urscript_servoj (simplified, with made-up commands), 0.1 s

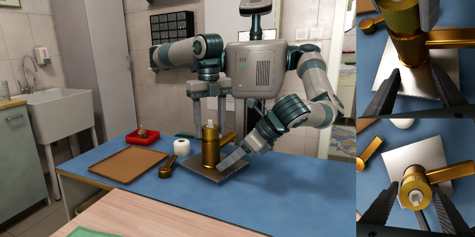R joints 97 19 -89 70 -84 96 -164, 717 -103 129, 0 0 -100, -58 81 0, 64. L joints 66 5 -40 52 -98 93 -69, 730 -53 32, -17 -67 -73, -97 25 0, 57. Torso joints 602. Base. Camera 1423 53 400, -90 -33 -30, -33 94 -6
right: servoj([1.7002, 0.3284, -1.5480, 1.2243, -1.4748, 1.6696, -2.8612])
right: rq_move(127)
left: servoj([1.1591, 0.0876, -0.7047, 0.9081, -1.7043, 1.6225, -1.2021])
left: rq_move(141)
set_torso([0.602])
set_base([0.000, 0.000, 0.0000])

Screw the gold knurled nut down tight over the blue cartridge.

right: servoj([1.6986, 0.3260, -1.5479, 1.2167, -1.4757, 1.6702, -2.8869])
left: servoj([1.1477, 0.0839, -0.7171, 0.9019, -1.7231, 1.6086, -1.2138])
left: rq_move(140)
set_torso([0.601])
set_base([0.000, 0.000, 0.0002])
